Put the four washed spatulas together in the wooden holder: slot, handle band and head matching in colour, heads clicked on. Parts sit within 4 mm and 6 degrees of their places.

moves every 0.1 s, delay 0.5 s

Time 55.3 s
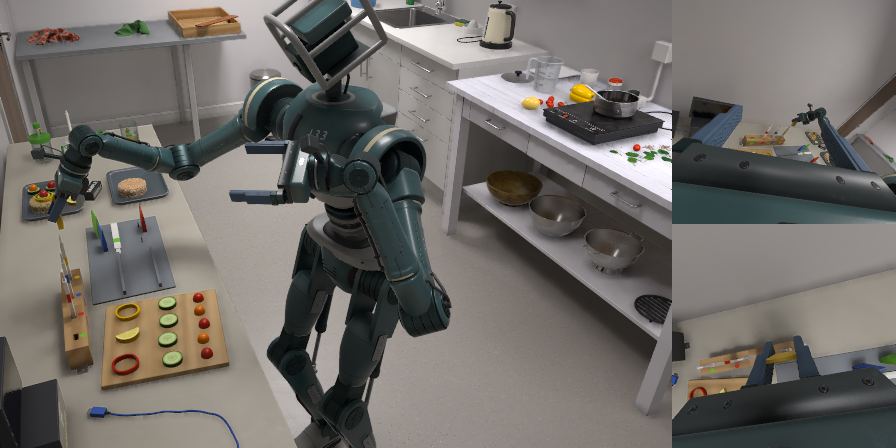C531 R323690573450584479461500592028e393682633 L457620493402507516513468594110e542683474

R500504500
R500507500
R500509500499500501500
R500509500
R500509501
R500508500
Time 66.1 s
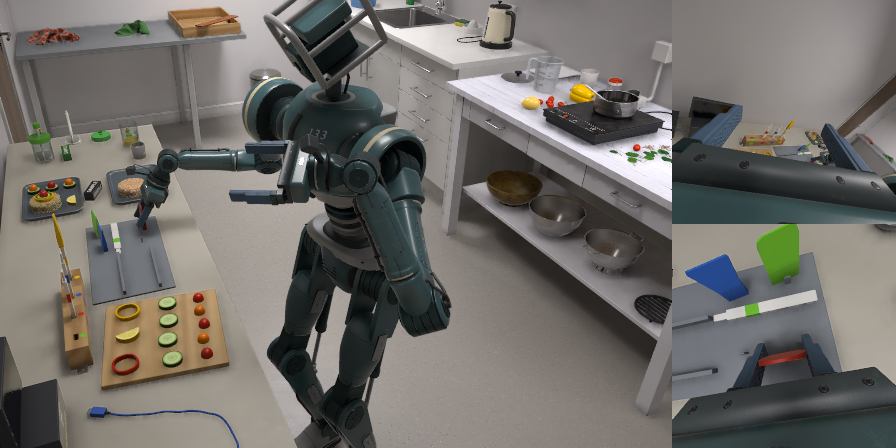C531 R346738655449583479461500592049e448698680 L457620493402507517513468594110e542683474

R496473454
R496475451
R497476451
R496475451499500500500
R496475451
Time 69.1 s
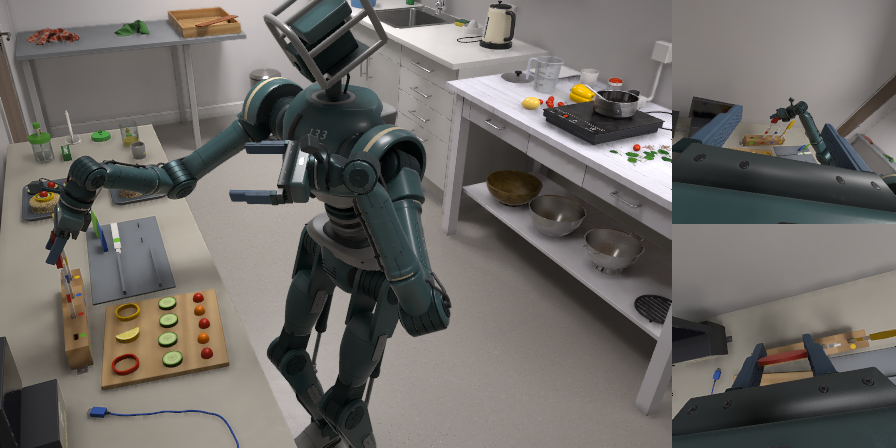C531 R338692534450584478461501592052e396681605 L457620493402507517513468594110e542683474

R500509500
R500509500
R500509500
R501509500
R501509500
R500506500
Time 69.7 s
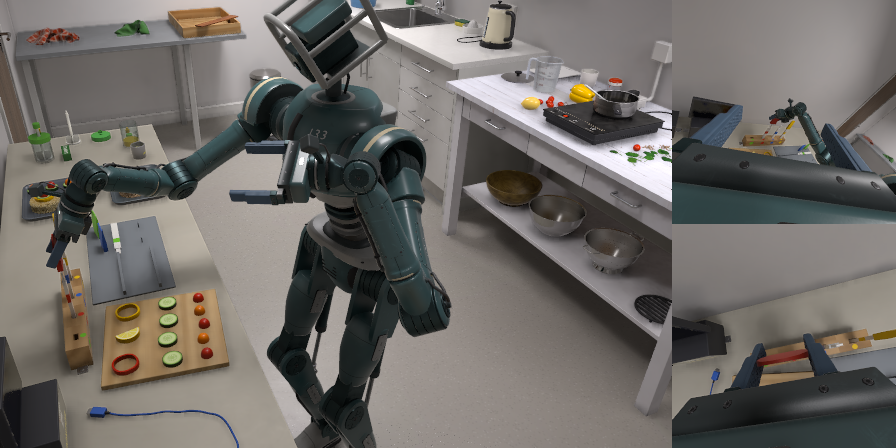C531 R338695533450584478461500592053e397682606 L457620493402507517513468594110e542683474

hold
hold
hold
hold
hold
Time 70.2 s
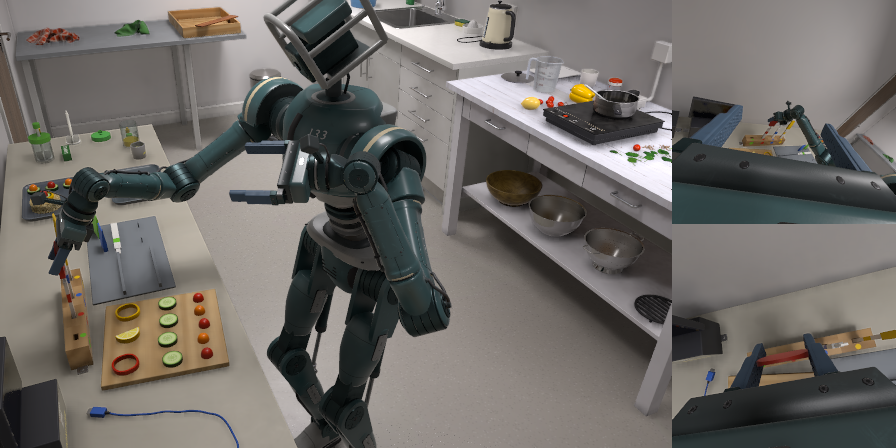C531 R338699533450584478461500592053e398684606 L457620493402507517513468594110e542683474

R500501501
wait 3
R500504500
R500508501
R501511502
R501512502501500499500
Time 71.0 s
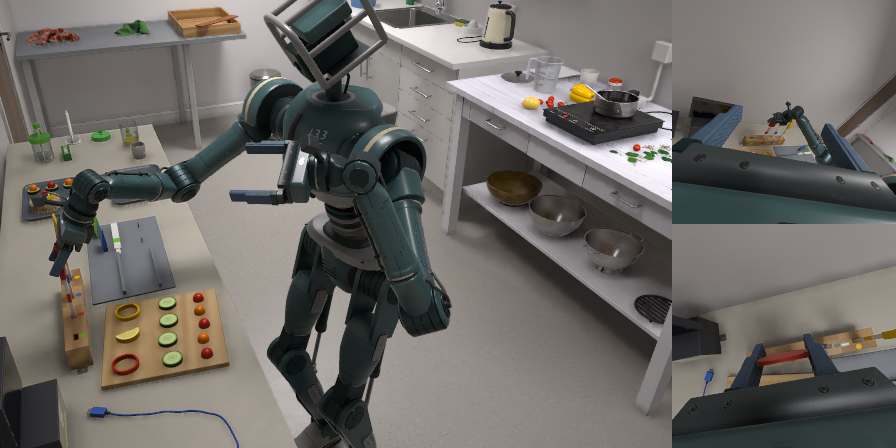C531 R338700534450584478461500592053e398684607 L457620493402507517513468594110e542683474

R501514502502500498500
R501515502
R501517503503500498500
R501520503
hold
hold
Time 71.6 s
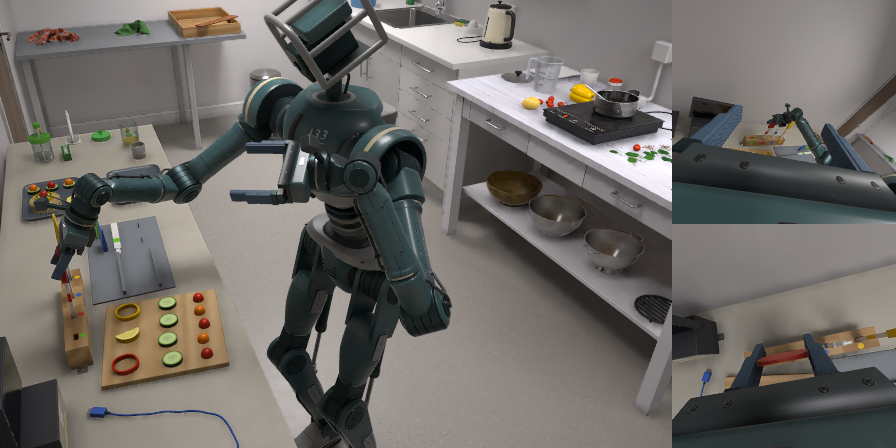C531 R339703534450584478461500592053e399686607 L457620493402507517513468594110e542683474

R500518503
R500514503503500498500
R499508502502500499500
R498503501501500500500
R498499500
R499496500
R500496500500500500500
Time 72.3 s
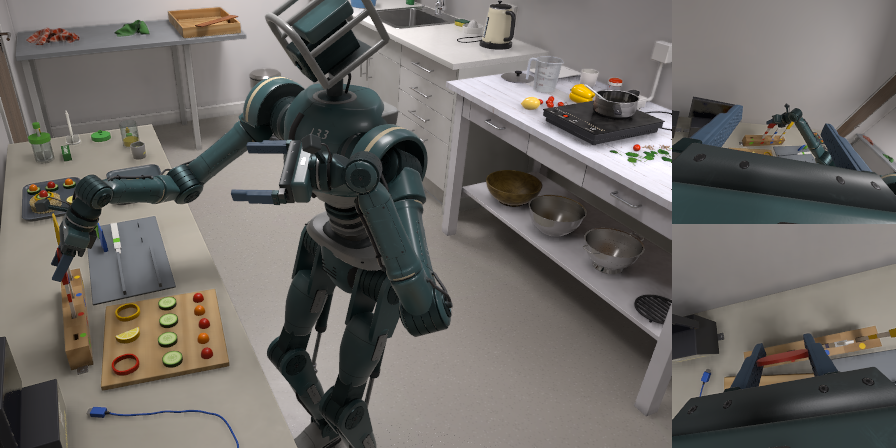C531 R339703534450584478460501592053e399686608 L458620494402507517514468594110e542684474

R500497500
hold
hold
hold
hold
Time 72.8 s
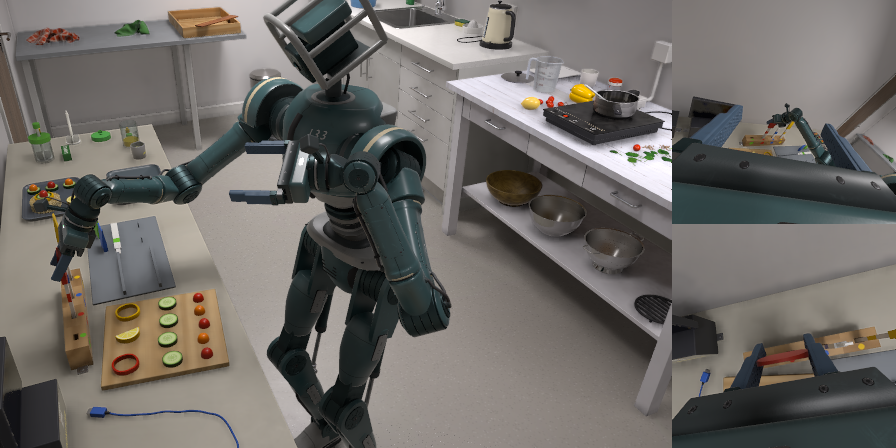C531 R338703534450584478460500592053e399685607 L457620493402507517513468594110e542683474

R500499500
hold
R500499500
hold
hold
hold
R500502500
R500505500500500500516
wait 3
R501500501
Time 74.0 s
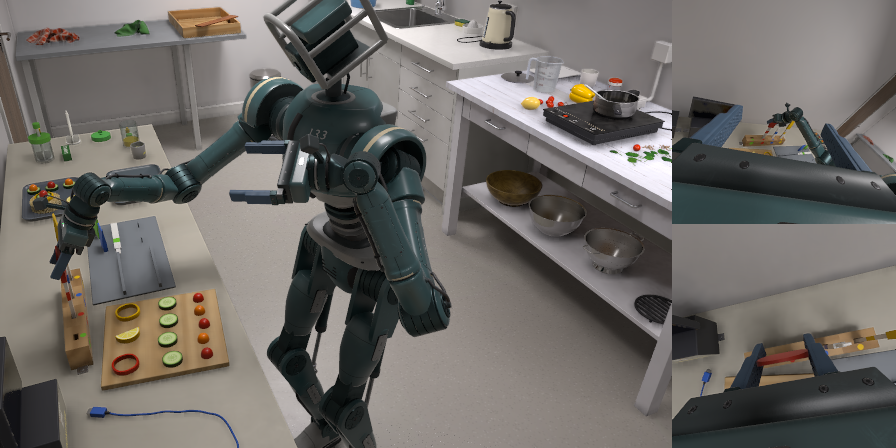C531 R338702534450584478460500592053e399685607 L457620493402507517513468594110e542683474

R504497503
R509493505
R517485507
R521481511
R518484516
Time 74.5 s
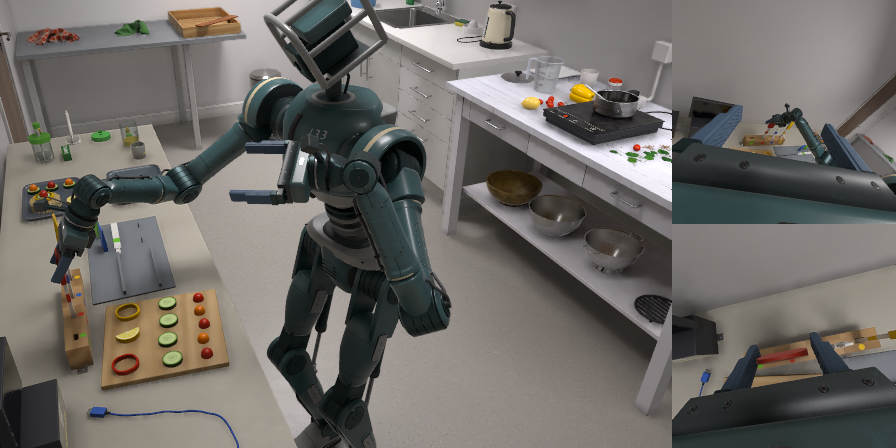C531 R338703534450584478460500592069e399686607 L457620493402507517513468594110e542683474

R510492522500499500500
R500502532
R493509543500499500500
R489513550499498501500
R488515553499498501494
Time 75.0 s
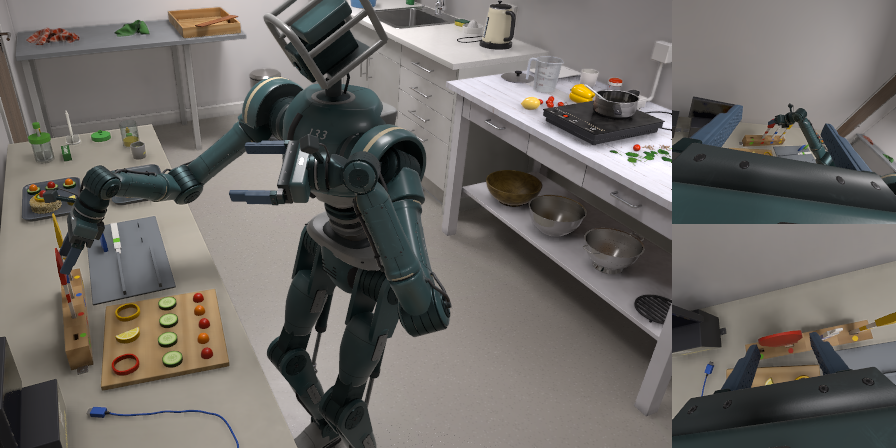C531 R346697538450584478460500592069e399688612 L457620493402507517513468594110e542683474

R489517554500498501500
R489517553500498501500e511500555
R489517553500498501500
R489518553499498501500
R490519553499498501500
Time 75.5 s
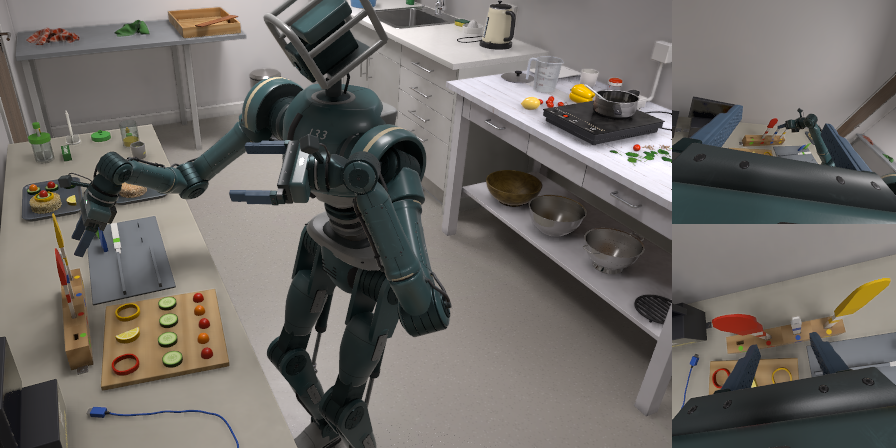C531 R344699558449583476458501591069e401693633 L457620493402507517514468594110e542683474

R490520553500498502500
R490521552500498502500
R489522552500498501500
R489523553500498501500
R489523552500498501500e522496523
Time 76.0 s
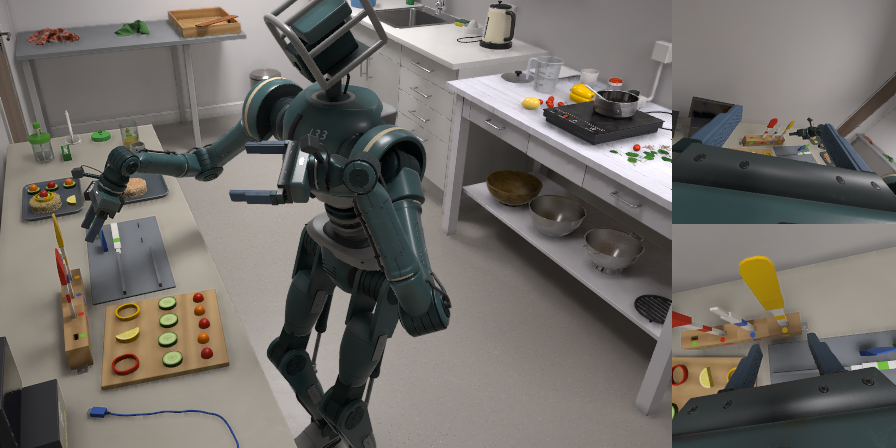C531 R338709586449581473454501589063e409691661 L457620493402507517514468594110e542683474

R491522546499498501500
R493519538
R495514527
R496509517
R498505508
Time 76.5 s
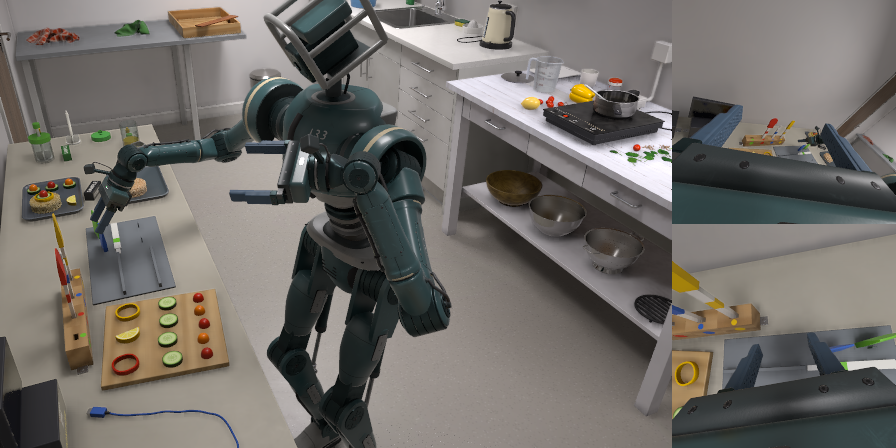C531 R333720614447580470450500587063e421687678 L457620493402507517513468594110e542683474

R500501502500500500500
hold
hold
R498504499
R495508498
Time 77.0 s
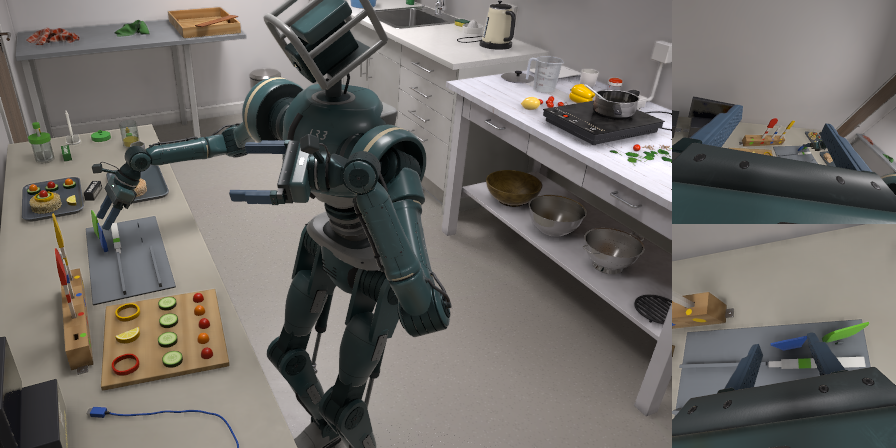C531 R329727629447579469449500586063e425686682 L457620493402507517513468594110e542683474

R492514496500499500500
R491519494
R491520494
R492518495
R494514496
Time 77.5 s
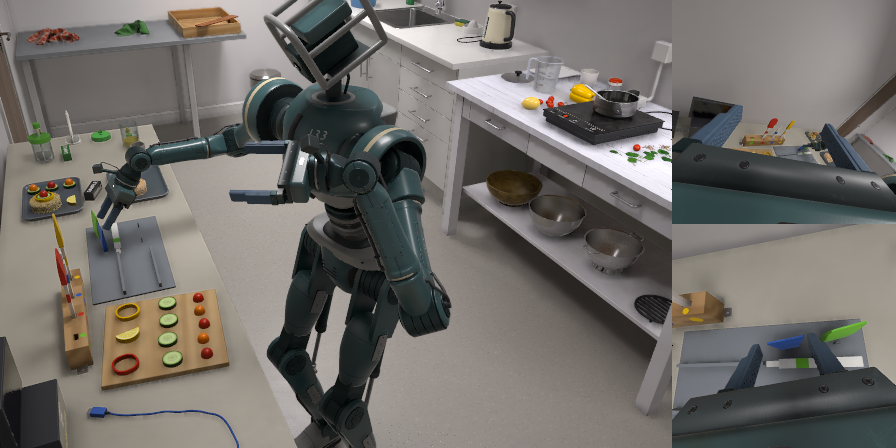C531 R329728629447579469449500586063e425687681 L457620493402507517513468594110e542683474

R496509497
R498504499
hold
hold
R500500500500500501460
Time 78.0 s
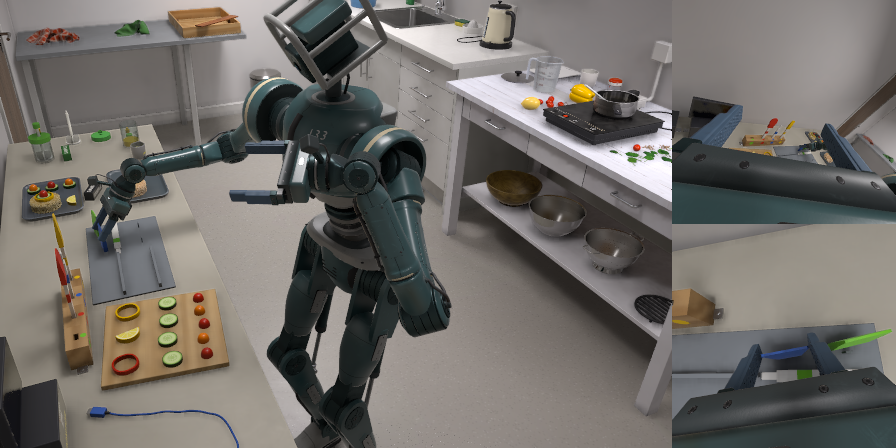C531 R324737627447579468448500586063e422690676 L457620493402507517513468594110e542683474

R500500500500500501460
R500500500500500500460
R501500499500500499490
R501500499500500500490
R501500499500500500490
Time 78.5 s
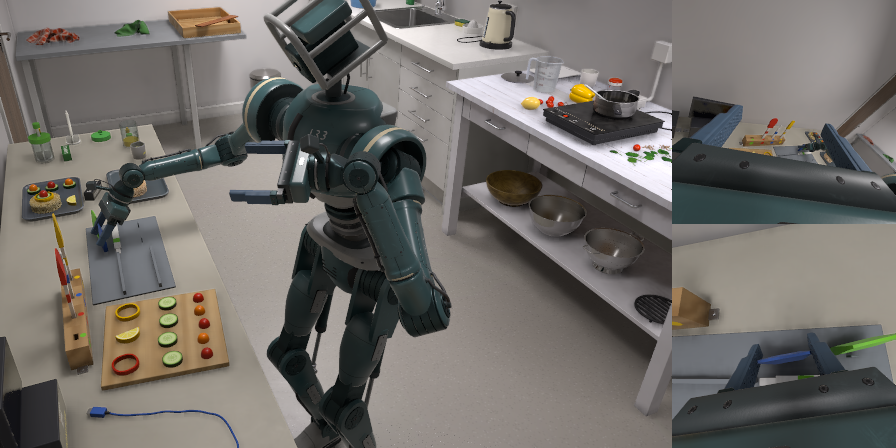C531 R324739626447579468448500586063e421691675 L457620493402507517513468594110e542683474

R500500500500500500490
hold
hold
hold
hold
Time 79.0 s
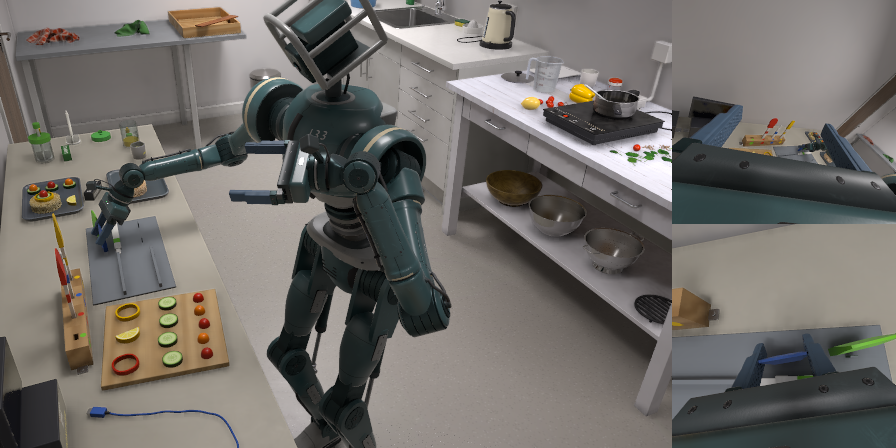C531 R324739626447578468449499586051e422691675 L457620493402507517513468594110e542683474

R500500500500503500500
R499500501500506500500
R499500501500508500500
R499500501500509500500
R499498501500508500500
R499496501500505500500
R499493500
R500492500500501500500
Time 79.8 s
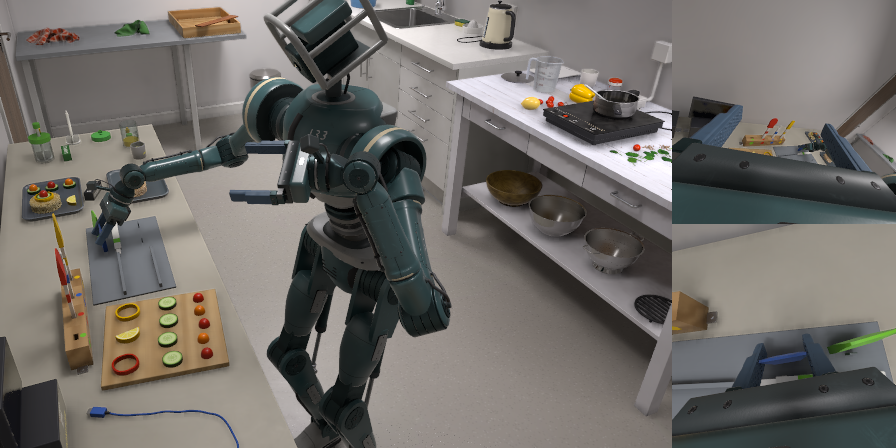C531 R324739626445579472455500589051e422692674 L457620493402507517513468594110e542683474

hold
hold
R500500500
hold
R500499500
